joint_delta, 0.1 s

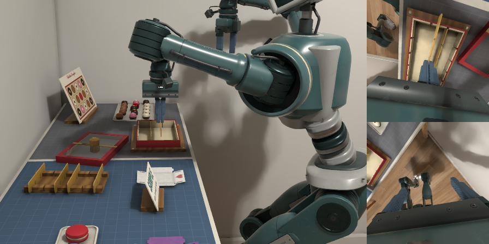R joints 141 53 -111 114 -55 98 -122, 352 -222 249, 0 0 -100, 0 -100 0, 110. L joints 113 33 -113 107 -75 76 11, 428 120 72, 0 1 -100, 85 53 0, 1. Torso joints 258. Base. Camera -235 1248 467, 44 -85 -30, -89 -46 2

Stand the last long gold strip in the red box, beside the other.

L491476500497496486524499 B500500500
